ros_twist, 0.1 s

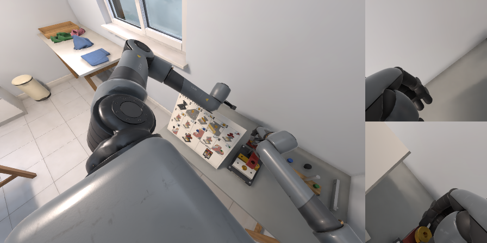R 585 36 929, -1 0 -100, 88 47 0, 19, tips 15 29 123, 25 66 124, 6 63 123, -13 40 61. L 576 320 976, -7 18 -98, -94 -34 1, 35, tips 16 -21 124, 26 -72 125, 6 -73 125, -13 -40 67. Base. Head 50 55. Camera 96 55 1534, 37 44 -82, 77 -64 0

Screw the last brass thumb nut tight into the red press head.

right_twist: {linear: {x: 0.005, y: 0.010, z: -0.007}, angular: {x: -0.05, y: -0.04, z: -1.59}}
right_gripper: {position: 0.004}
right_thumb: {thumb_x: -0.002, thumb_y: -0.052, thumb_z: 0.021}
right_index: {index_x: 0.010, index_y: 0.019, index_z: 0.010}
right_middle: {middle_x: 0.000, middle_y: 0.020, middle_z: 0.001}
right_ring: {ring_x: 0.000, ring_y: 0.000, ring_z: 0.000}
left_twist: {linear: {x: 0.000, y: 0.000, z: 0.000}, angular: {x: 0.00, y: 0.00, z: 0.00}}
left_gripper: {position: 0.034}
left_thumb: {thumb_x: 0.000, thumb_y: 0.000, thumb_z: 0.000}
left_index: {index_x: 0.000, index_y: 0.000, index_z: 0.000}
left_middle: {middle_x: 0.000, middle_y: 0.000, middle_z: 0.000}
left_ring: {ring_x: 0.000, ring_y: 0.000, ring_z: 0.000}
cmd_vel: {linear: {x: 0.000, y: 0.000}, angular: {z: 0.00}}
head: {pan: 0.00, tilt: 0.00}
